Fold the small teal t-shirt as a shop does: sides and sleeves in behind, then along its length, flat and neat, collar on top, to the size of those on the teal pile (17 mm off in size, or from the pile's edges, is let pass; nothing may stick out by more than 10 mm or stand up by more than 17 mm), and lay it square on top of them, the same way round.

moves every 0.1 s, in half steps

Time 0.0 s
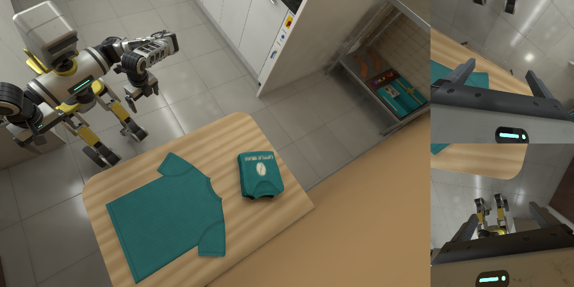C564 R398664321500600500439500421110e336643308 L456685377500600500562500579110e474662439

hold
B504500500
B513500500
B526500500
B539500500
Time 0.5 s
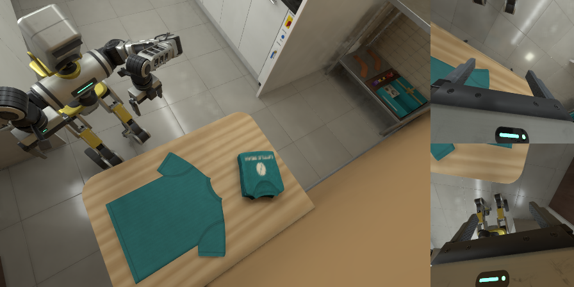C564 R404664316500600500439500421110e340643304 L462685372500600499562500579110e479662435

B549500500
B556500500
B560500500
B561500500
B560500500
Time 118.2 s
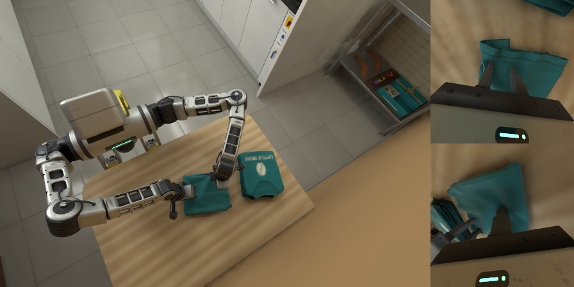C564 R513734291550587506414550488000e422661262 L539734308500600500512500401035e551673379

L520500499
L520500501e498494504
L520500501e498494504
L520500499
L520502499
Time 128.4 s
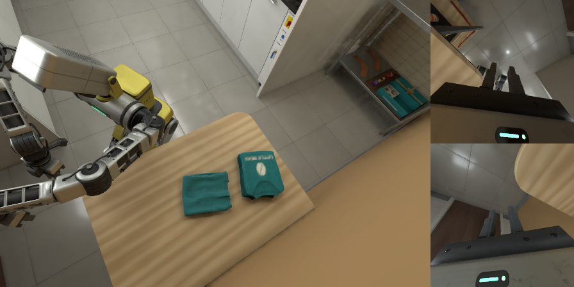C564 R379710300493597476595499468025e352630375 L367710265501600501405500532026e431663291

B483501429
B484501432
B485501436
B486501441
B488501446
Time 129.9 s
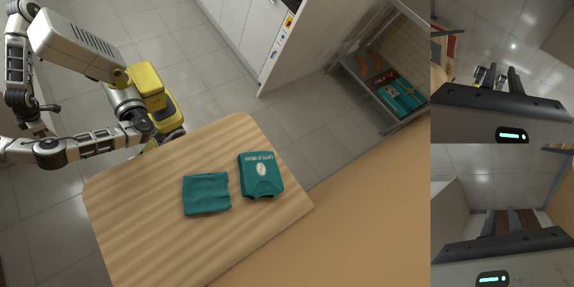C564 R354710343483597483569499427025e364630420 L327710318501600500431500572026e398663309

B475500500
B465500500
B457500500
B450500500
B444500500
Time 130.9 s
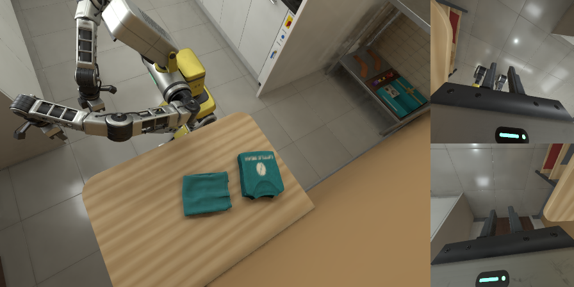C564 R403710372482597483569500427025e412630448 L376710347501600500431500572026e447663338

B438500500
B443500500
B448500500
B455500500
B463500500
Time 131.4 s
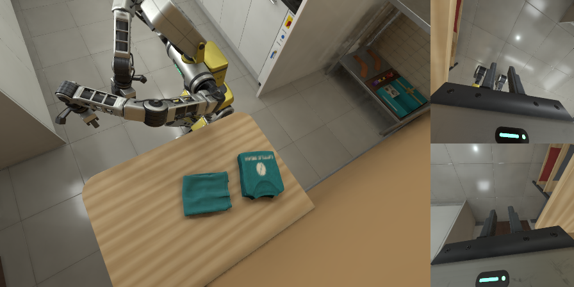C564 R427710386482597483569500427025e438630464 L400710361500600500431500572026e473663353

B473500500
B482500500
hold
B500500504
B503500512
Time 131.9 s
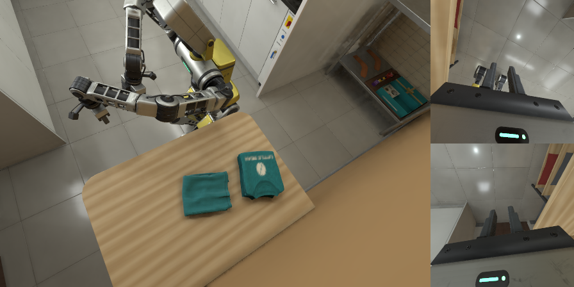C564 R436710392482597483569499428025e445630468 L410710366500600500431500572026e481663357

B505500522
L502498500 B507500532
L500500498 B510501542
B512501550
R502500498 L502500498 B513501557
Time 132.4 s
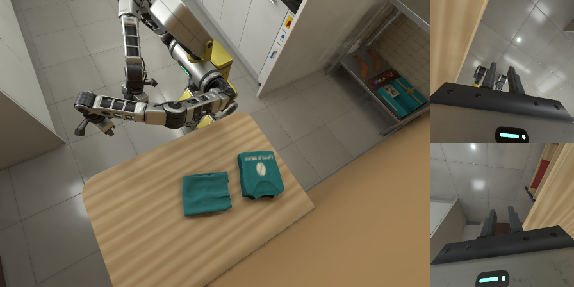C564 R441710378485597480578500438025e440630455 L419710349500600500422500562026e490663350

B514501563
B516501569
R500500500500498500500 B517501574
R500500500 B518501577
R502500500 L502500500 B518501578
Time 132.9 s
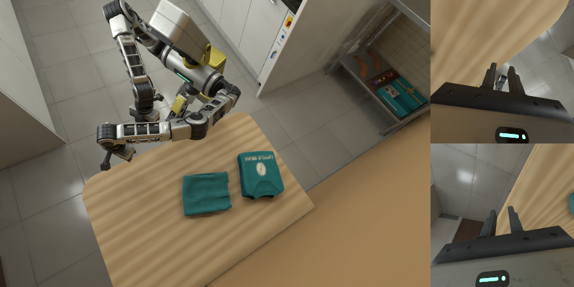C564 R457710355491597477592500462025e435630429 L443710321500600501408500539026e511663341

B518501578
B518502577
L500500500 B518502575
B517501572
B516500568
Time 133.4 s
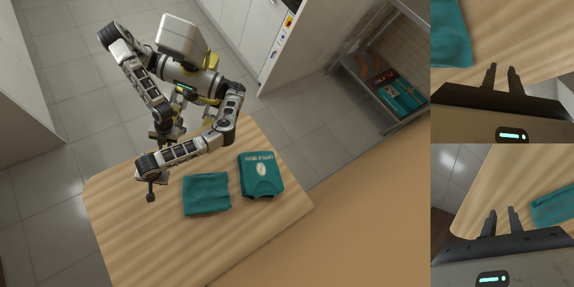C564 R481710334498597476600500490025e438630399 L477710298500600501401500510026e537663337

B515501562
B513501554
L500500500 B511501546
R498500500 B509500538
R498500500 L498500500 B506500529
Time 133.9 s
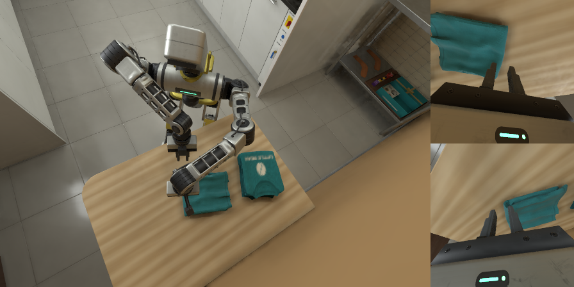C564 R499710325503597476599500510025e444630379 L503710288500600501400500490026e554663338

B504500519
B502500509
R498500500500502500500 L496500500
hold
hold
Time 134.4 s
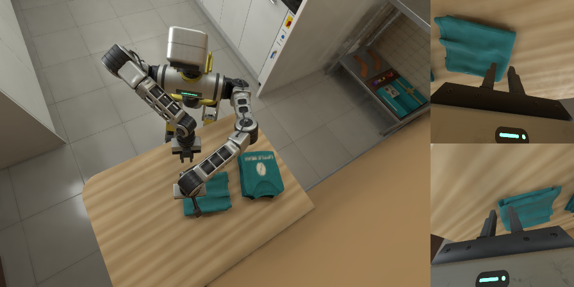C564 R502710324504597476599500513025e446630377 L507710287500600501401500487026e556663339

L502500500
hold
hold
R500506498500500500505 L500506498500500500504
R500510494 L500510496
R500514490 L498514494
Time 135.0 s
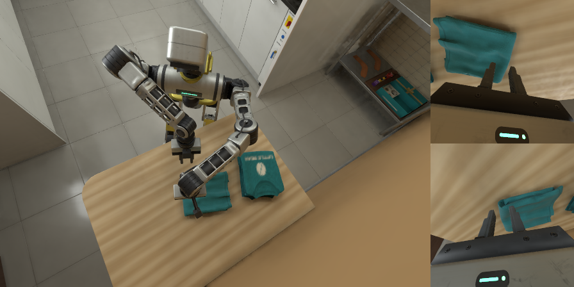C564 R502711323503597476599500513030e446630376 L507711287500600501401500487030e556664339

R500516488 L498516492
R500518484 L498520488
R499518480 L498520486
R499520476 L496520484
R499522476 L498522484
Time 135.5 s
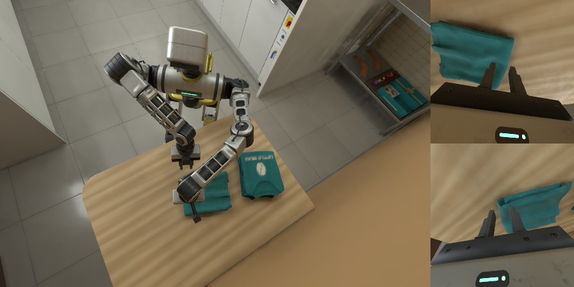C564 R502717318503597476599500513030e448633372 L506717283500600501401500487030e553667338

R499524476 L498524484
R499522474 L497524482
R499522476 L495524482
R499522476 L496524484
R499524478 L498522486
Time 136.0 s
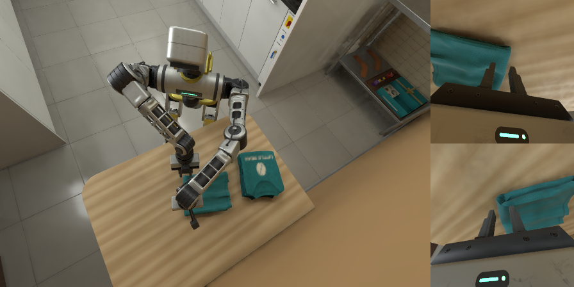C564 R502723311504597476599500513030e449638366 L505723279500600501401500487030e548672337

R499524480 L498524486
R500522484e497522478 L498522488498500500500
R500522488e493524478 L498522490
R500520492500500500500 L498520494
R500518494 L500520496
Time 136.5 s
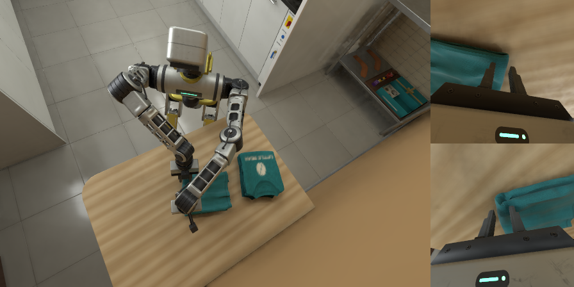C564 R502729308503597476599500513030e449644361 L505729276500600500401500487030e545677336

R500518498 L500518498
R500518500e498512490 L500518500
R500514500e494514488 L500514500
R500512500e494512490 L500512500
Re496506494 L500508500
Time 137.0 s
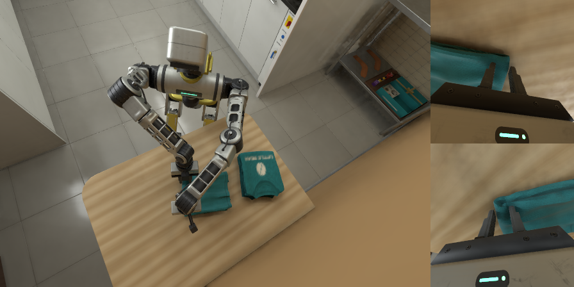C564 R502733307503597476599500513030e448647359 L505733276500600500401500487030e545679336

R500502500
hold
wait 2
R500502500 L500502500
R500504498 L500506500
R500506498 L500508500
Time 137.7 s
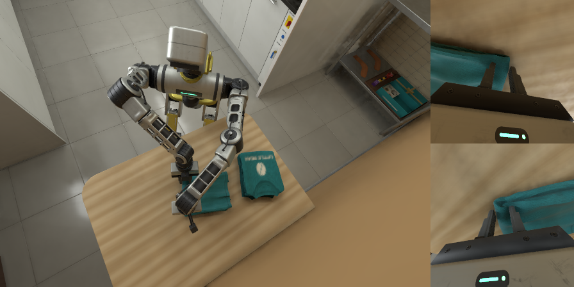C564 R502734307503597476599500513030e448647359 L505734276500600500401500487030e545679336

L500506500
R500504500 L500506500
L500506500
R500504498 L500506500
R500504498
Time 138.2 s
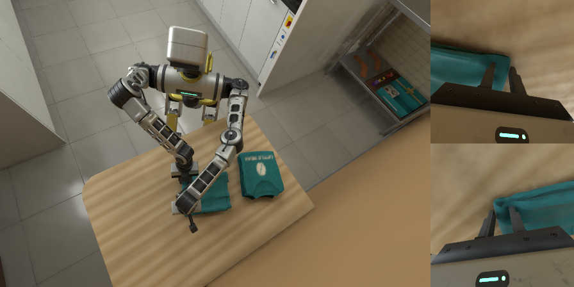C564 R502734307504597476599500513030e448647358 L505735276500600500401500487030e546679336

hold
hold
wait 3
R500502498500500502494 L500504500500500500496
R504504500 L502504500
R506506500500500500497 L506506500500500500495
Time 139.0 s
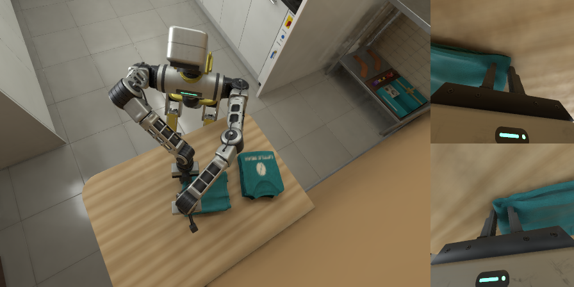C564 R502735307503597476599500513022e449648358 L505735276500600500401500487022e546679336

R506504500 L506506500
R506506500500500500495 L506506500500500502496
R508506500 L508506500
R506506500502500500496 L508506500502500500495
R506506500 L506508500
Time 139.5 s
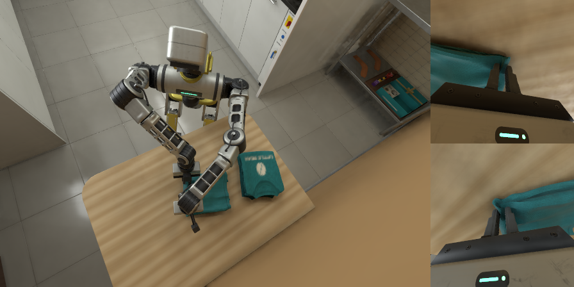C564 R504735307503597476599500513014e450648358 L506735276500600500401500487014e548679335

R506506500500500500495 L504508500500500500495
R506508502 L506508500
R506508502500500500495 L508508500502500500495
R504508502502500500495 L506508500502500498495
R504508502 L504508500
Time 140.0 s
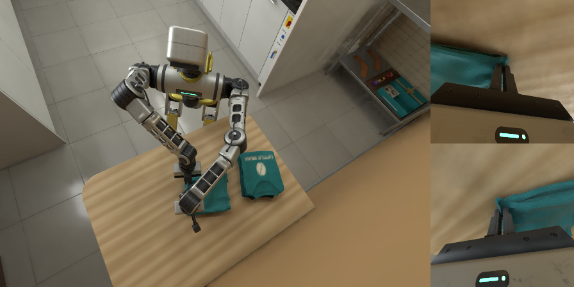C564 R504735307503597476599500513006e451648358 L507735277500600500401500487006e549679335

hold
L504508500500500500500
R502510500 L504508500500500500490
hold
R502508502
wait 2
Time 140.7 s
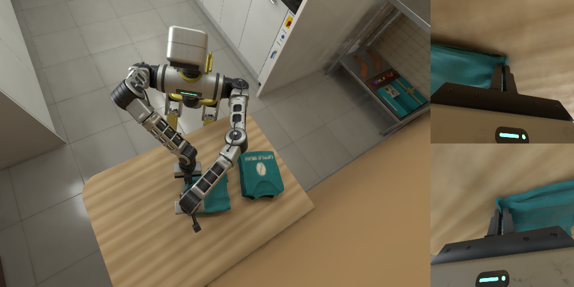C564 R505735307503597476599500512006e451648358 L508735277500600500401500487005e550679335

R504504502502502500500 L504500500502504500500
R504496504502506500500 L504492502502508498500
R506490504 L504486502
R506484506502502500490 L504482504
R504480504500500500500 L506478504
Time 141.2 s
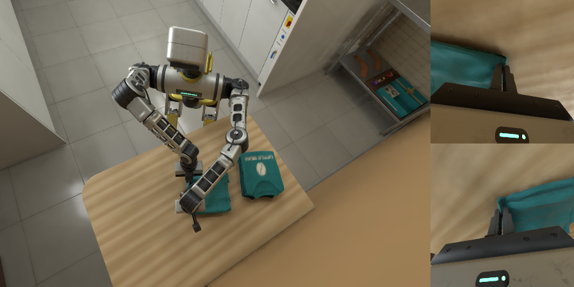C564 R506732308503597477600500510005e452647359 L508732277501600500400501490005e550677335

R504478502 L506476504
R506476504 L506476504
R506474504 L506474502
R506472504 L506472504
R506470504500498502500 L506470504
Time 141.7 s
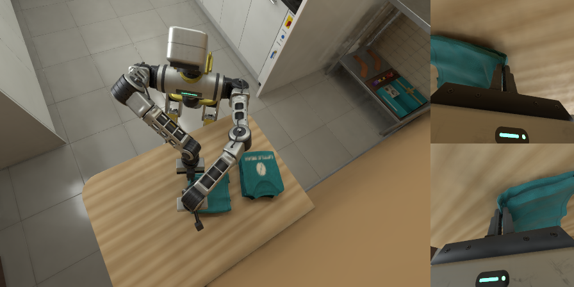C564 R507725309503597476599500510005e451645361 L510725278501600500400501490005e552673336

R506468504 L508468504500498500500
R506466504500498500500 L508466504
R506464504 L510466504500498500500
R508464504502498500500 L512464504502496500500
R508462502502496500500 L512460504
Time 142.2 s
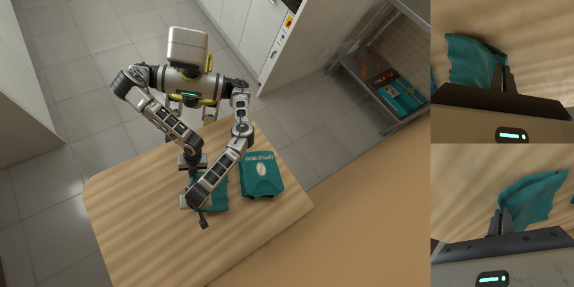C564 R509715310503597477599500512005e451642363 L513715279500600501401500488005e554669337

R508460504500496500500 L510460506500498500500
R508458504500496500500 L512458506500496500500
R508460504 L512460504500496500500
R504476502500498500500 L506474502
R502492502 L502492502
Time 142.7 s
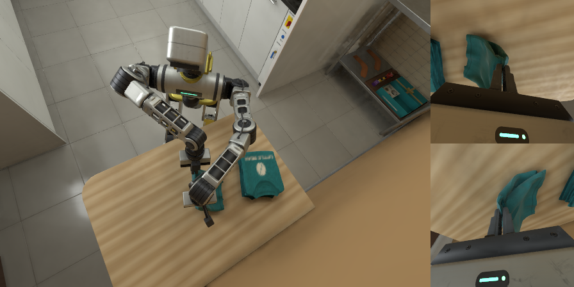C564 R511706311504597477599500515005e451640365 L516706280500600501401500485005e554664339

hold
hold
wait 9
R500494500 L500496500
R500484500e504480504 L500484500e500482500
R500468500e504462502 L500468500e500464500
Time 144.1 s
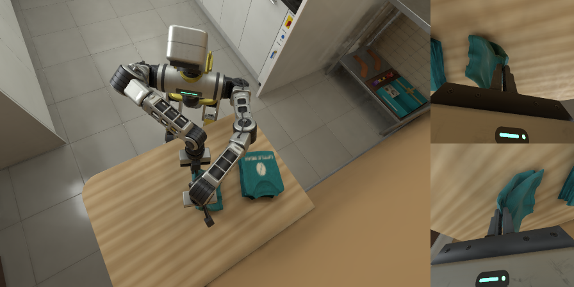C564 R511703311504597477599500515005e451638365 L516703280500600501401500485005e554663339

R500454500e502456500 L500454500e500454500
R500448500e500456502 L500446500e496454502
R500450500e500458502 L500448500e494456502
R500458500e500460500 L500458500e498460500
R500462500e500460500 L500462500e500460500
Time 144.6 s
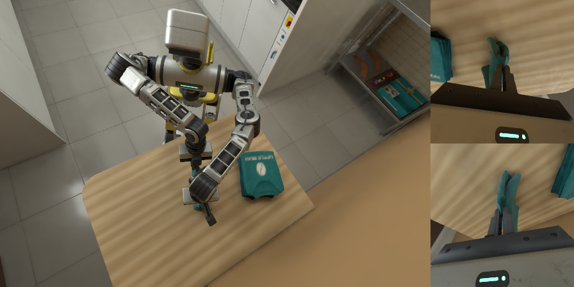C564 R511691311504597477599500515005e452626366 L516691280500600501401500485005e554651339

R500462500e500460500 L500462500e502460500
R500460500e500460500 L500460500e502460500
R500462500e500460498 L500464500e502460500
R500472500e500462496 L500474500e506464498
L500488500
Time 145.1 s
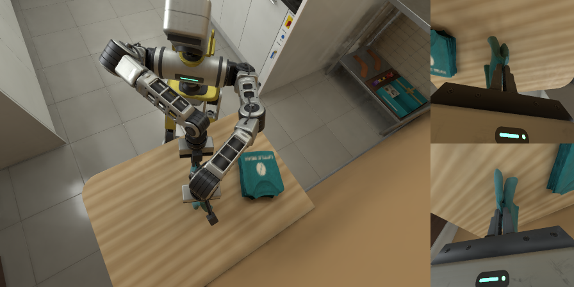C564 R511681311504597477599500515005e451615365 L516681280500600501401500485005e554640339

hold
hold
L500496500
hold
hold
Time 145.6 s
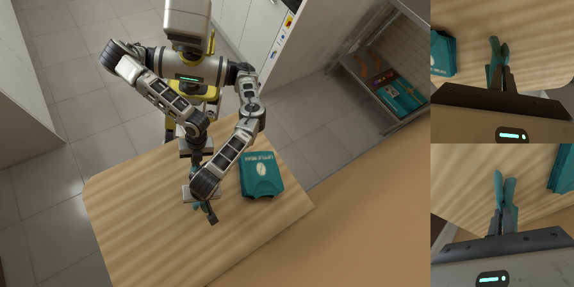C564 R511681311504597477599500515005e451615365 L516681280500600501401500485005e554639339

hold
hold
hold
hold
hold
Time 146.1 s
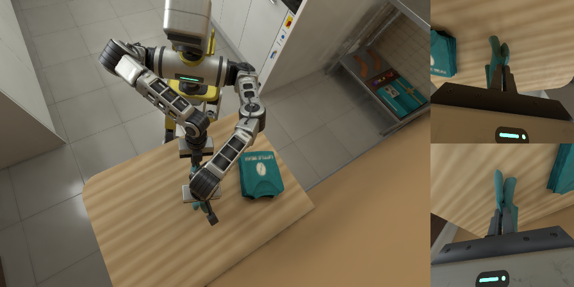C564 R511681311504597477599500515005e451615365 L516681280500600501401500485005e554639339

hold
R490492496498498502500 L492492498498498504500
R480484495496496506500 L484484496498496506500
R474482495498496508500 L480482497498494506500
R474484495498494508500 L480484497498494506500
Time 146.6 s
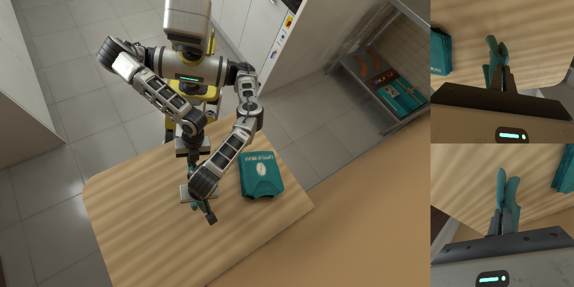C564 R507678310500597475598504518005e450614366 L512678280496600499402496482005e552639339

R474488493498494508500 L480488497498494508500
R472492495498494508500 L478492497498492510500
R470496495498492510500 L478496495498492510500
R468498493498492510500 L476500495498492510500
R466500493498492510500 L476500495496492510500
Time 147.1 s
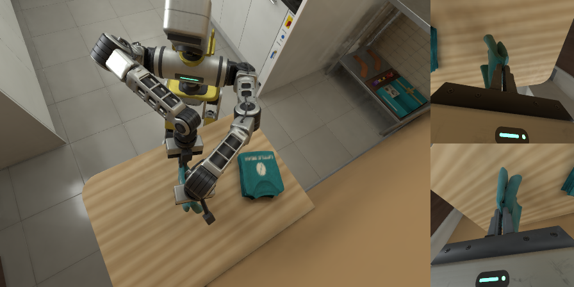C564 R498676308494596473596513524005e447613367 L506676278487599497404487475005e550639339

R466500493496492510500 L476500495496492510500
R466500493496490512500 L474500495496492512500
R466500493496490512500 L472500497496490512500
R464500493496490512500 L474500495496490512500
R462500491496490512500 L474500495496490512500
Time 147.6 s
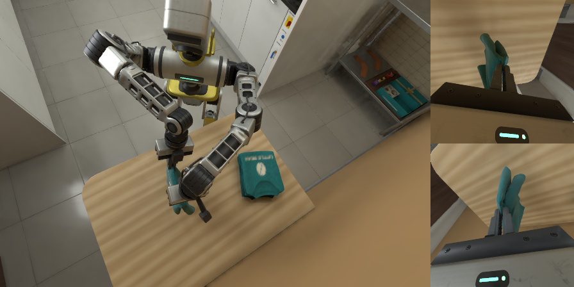C564 R489676306486594469592524532005e442612368 L499676277477597492408476468005e551639339

R462500491494490514500 L474500495494490512500
R462500491494490514500 L472500495494490514500
R460500493494488514500 L470500495494488514500
R458500491494488514500e486490514 L468502495494488514500
R456502491494488514500e486490512 L468502497492488514500
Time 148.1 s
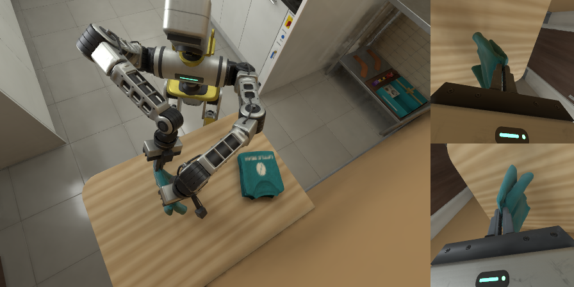C564 R477677303478590462584537540005e438610371 L490677276466593484416463460005e554640339

R458500491492488514500e474498505 L470500497492488514500
R456502489492488516500e466506501 L468500495492488516500
R454502489492488516500e468506503 L466502495492486516500
R454502489490486516500e464506505 L466502497490486516500
R452502489488486516500e460510503 L464502497488486514500
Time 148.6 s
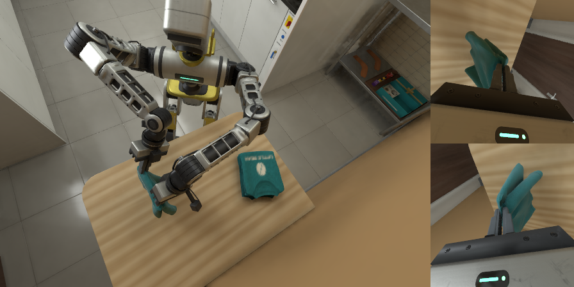C564 R465677301471583452572552546005e429611372 L481677275456585472428448454005e558640339

R450504489488486516500e456514501 L464502497488486516500
R450504487488486516500e452516501 L462502495488486516500
R450502487488486516500e450520503 L464504495488484516500
R452504487488486514500e452522503 L464504497488486514500
R470502493492492510500e470514503 L478502499492492508500
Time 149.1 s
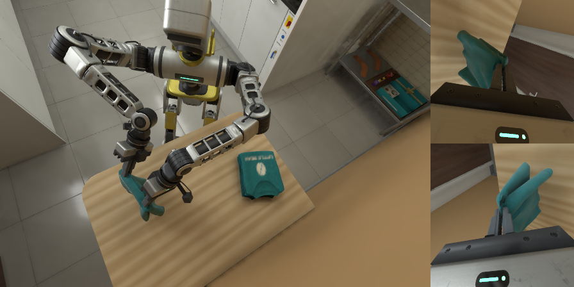C564 R451678297467572440557566548005e416616373 L471678274449575457443434452005e558639339

Re492504500
hold
R502500500500500500500
R500500500
hold
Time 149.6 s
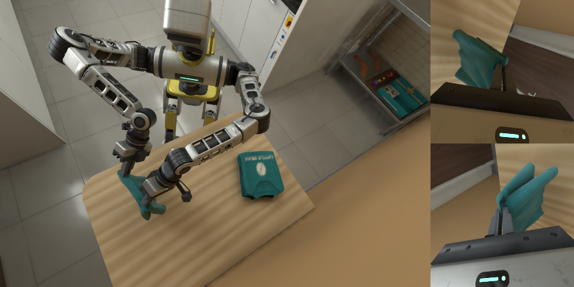C564 R451678297466572439557567548005e415616373 L471678274449574457443433452005e558639339

L500500500
hold
hold
hold
hold
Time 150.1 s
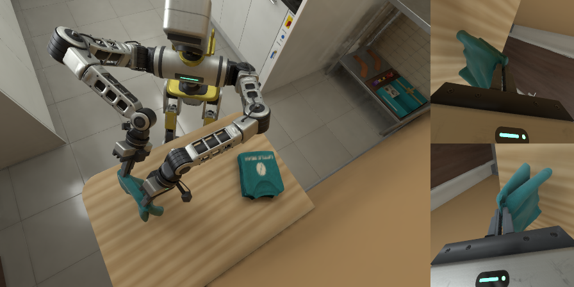C564 R451678297466572439557567548005e415616373 L471678274449574457443433452005e558639339

hold
hold
hold
hold
hold
